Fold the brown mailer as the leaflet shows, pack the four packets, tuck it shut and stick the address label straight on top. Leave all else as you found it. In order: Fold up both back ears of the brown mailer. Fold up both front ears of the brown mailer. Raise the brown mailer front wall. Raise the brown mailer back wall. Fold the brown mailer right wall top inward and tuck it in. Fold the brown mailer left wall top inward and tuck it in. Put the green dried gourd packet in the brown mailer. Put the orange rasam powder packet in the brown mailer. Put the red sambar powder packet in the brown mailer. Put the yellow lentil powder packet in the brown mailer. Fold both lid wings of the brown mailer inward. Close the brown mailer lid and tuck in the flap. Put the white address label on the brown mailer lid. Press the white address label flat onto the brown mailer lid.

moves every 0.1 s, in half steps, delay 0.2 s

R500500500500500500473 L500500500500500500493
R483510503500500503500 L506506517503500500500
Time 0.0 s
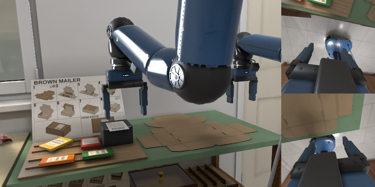C510 R603555486500600500596500529094e627502410 L493547415500600500596500529094e530512348

R458528509499500507460 L513514544507500501480
R446538512496500510460 L523524575510500501500
R446540512496500510460 L529532600507500498472
R461528509499500507500 L533536610501500496500
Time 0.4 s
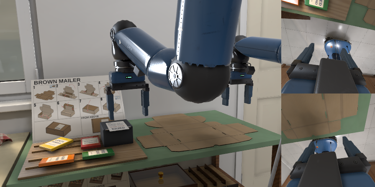C510 R598559487497600499596503529094e625501411 L496549421499600503596500529083e530512350

R482510505 L533536613500500494488
L534536611501500493500
R501498499 L536534610501500493494
R501500499500500500465 L530528596498500493500
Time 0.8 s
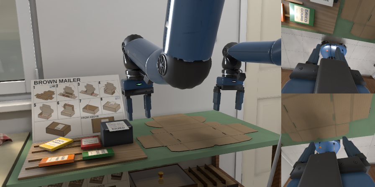C510 R591564489493600498596508528086e622498415 L503558445503600504596496529051e527508365

L521522573497500494500
L512514545
L505504518
hold
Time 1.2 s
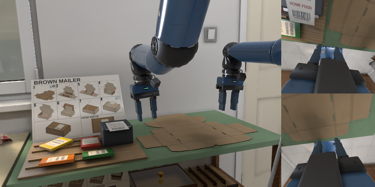C510 R591564489493600498596508528044e622498415 L509564464507600502595493529044e524498386

hold
hold
hold
hold
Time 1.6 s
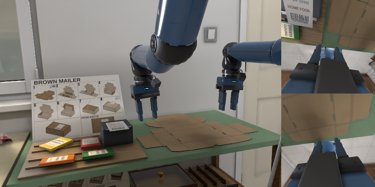C510 R591564489493600498596508528044e622498415 L509564464507600502595492529044e524498386

B503499500
B507497500
B511495500
B515493500
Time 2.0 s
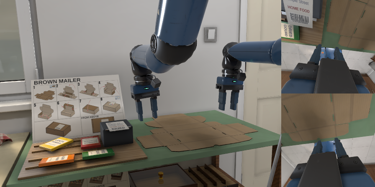C510 R591564490493600498596508528044e622498417 L509564466507600503595492529044e524498387

B519492500
B523490500
B526489499
B528487499
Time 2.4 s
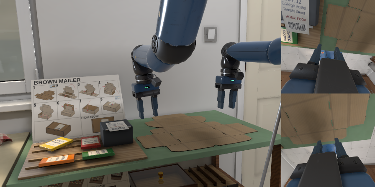C510 R592564499493600498596508528044e623498425 L511564475507600502595492529044e525498396

B529487500
B531486500
B532486500
B533485500
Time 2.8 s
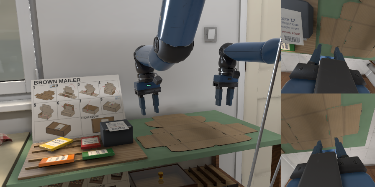C510 R594564511493600498596508528044e625498436 L512564487507600502595492529044e527498406

L500500500 B532486500
B531487499
R501498499 B529487499
B527488500
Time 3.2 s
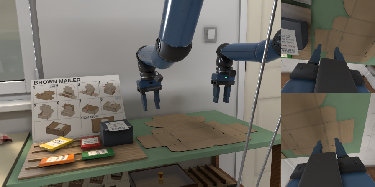C510 R596564527493600498596508528044e627498451 L514564502507600502596493529044e529498422

B524489500
B521491500
B517492500
B514494500
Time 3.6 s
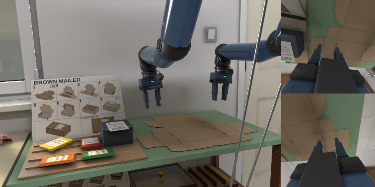C510 R598564541493600498596508528044e629498466 L516564516507600502596493529044e531498437

B510496500
hold
hold
hold
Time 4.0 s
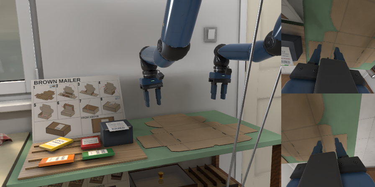C510 R599564545493600498596508528044e630498471 L517564521507600502596493529044e531498442

hold
hold
hold
hold
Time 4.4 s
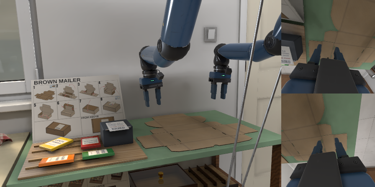C510 R598564544493600498596508528044e629498471 L517564520507600502596492529044e531498442

hold
hold
hold
R501502499 L501502499
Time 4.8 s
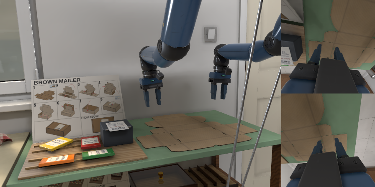C510 R598564545493600498596508528044e630498471 L517564521507600502596492529044e531498442

R500516500e500518500 L500516500e500518500
R500534500e500536500 L500534500e500536500
R500546500e500544500 L500546500e500544500
R499550501e499540501 L499550501e499540501
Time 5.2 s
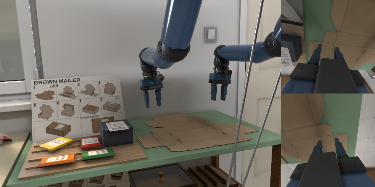C510 R599568545493600498596508528044e630502471 L517568520507600502596492529044e531502442

R500548500e499540501 L500548500e499540501
R500540500e500540500 L500540500e500540500
R501528499e501542499 L501528499e501542499
R500514500e501530499 L500514500e501530499
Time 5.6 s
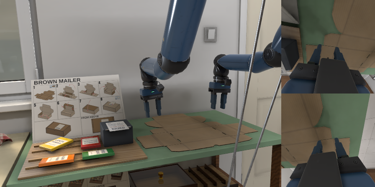C510 R598579545493600498596508528044e629511471 L517579521507600502596492529044e531511442

hold
hold
hold
hold
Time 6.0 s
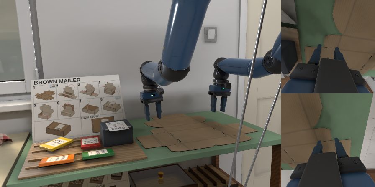C510 R598580545493600498596508528044e630515471 L517580521507600502596492529044e531515442

hold
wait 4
R499520499 L501520499
R496542499 L503542500
R493552499 L501554501
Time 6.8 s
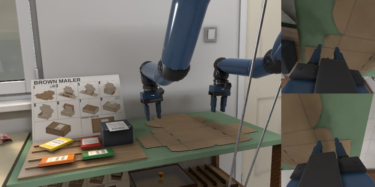C510 R598581545493600498596508528044e629514471 L517581521507600502596492529044e531514442

R493554499 L503554503
R497550497 L503548500
R499538499 L501536499
R500518500 L500518500
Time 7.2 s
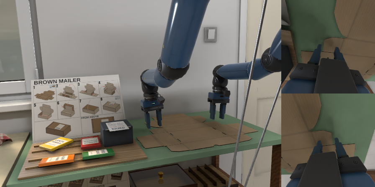C510 R597591545493600498596508528044e628513473 L517591521507600502596492529044e531513444

L500506500
hold
hold
R491504497 L509502503
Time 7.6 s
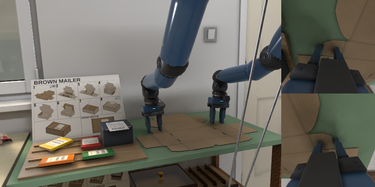C510 R597596545493600498596507528044e627512475 L517596521507600502596493529044e530512446

R484502493 L516500504
R481500493 L517500505
R487500496 L510498504
R490496496 L509494503
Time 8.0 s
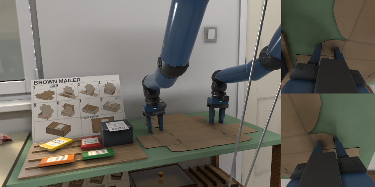C510 R596596544494600498596507528045e627512474 L519596521506600502596493529046e531512446

R490490496 L509490503
R490482496 L510484501
R489476495 L511476503
R486470495499500507500 L516470504501500493500
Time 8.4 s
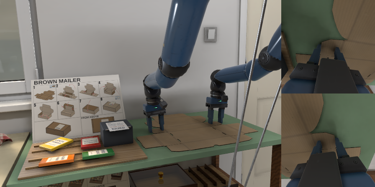C510 R595595544494600498596506528046e627512474 L519595521506600502596494529047e532512446

R481466493496500510500 L519466507504500490500
R474464492496498513500 L524462507504502487500
R469462489495498517500 L530462509504502484500
R462464488493500521500 L538466512505500480500
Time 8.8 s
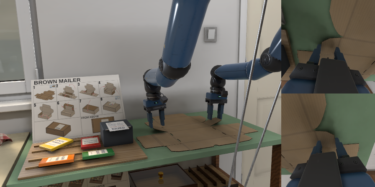C510 R593587543491600497596509528046e627513472 L521587522509600503595491529046e532514443

R457470487492500523500 L543470513507500476500
R452478484491500527500 L548478516508500472500
R447486483489500528500 L551486516509500470500
R446496481489500528500 L554496516509500470500
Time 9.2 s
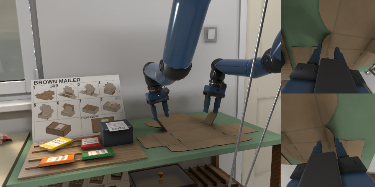C510 R587580542480598495594521528045e628514471 L527580524520598506594479528045e532514443

R447508483491500527500 L554508516508500472500
R449522484493500521500 L551522516505500477500
R456536485495500514500 L545534513503500486500
R463538489 L536538515
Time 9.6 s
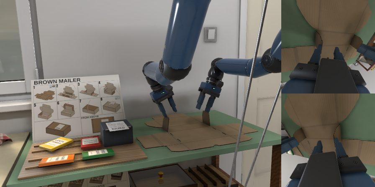C510 R576576538461591489588541526043e628514471 L538577527539591512587459526043e532514443

R474538492 L526540508
R489536495 L513536501
R497532497 L503530500
R501524499 L499524499
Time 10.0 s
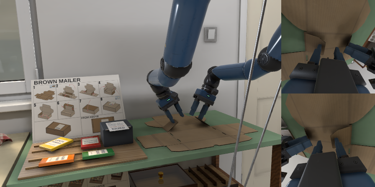C510 R568586536455588486585547525044e624512474 L547586530545588513585453526044e534512447

R501512501 L499514499
R501492501 L497492500
R504472501 L496472499
R514454503 L487454496
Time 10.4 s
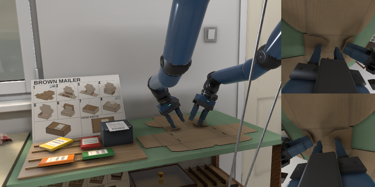C510 R568590536455588486585547525044e624511475 L547590529545588513585453525044e533511448

R526442505 L476442488
R545432502501500499500 L461432474500500503500
R566434492503500491500 L451434456497500509500
R587460470505500477500 L446458426492500523500
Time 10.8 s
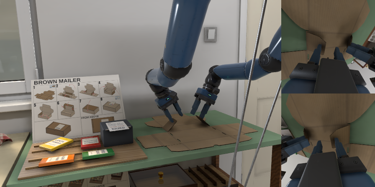C510 R571581536455589487585547525044e627514472 L544581528545589513585453526044e533514444

R604488450509500464500 L444488399488502536500
R608508434513498460500 L451508386487502540500
R599518426512498462500 L461518382488500536500
R583530416507500470500 L481530382491500527500
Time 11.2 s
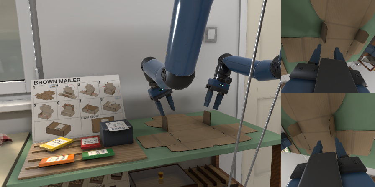C510 R592572529473596492592528527044e635523455 L530572511526596508592473527044e535523426

R568538407504500482500 L499540385492500520500
R551546402503500489500 L515546392
R538548403 L525546399
R527538420 L525538419
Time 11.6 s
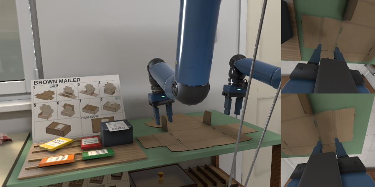C510 R608579510491600498595509528044e642529434 L527579486508600503595492528044e541529404

R517528445 L519528443
R508516472 L508516472
L501506493
hold
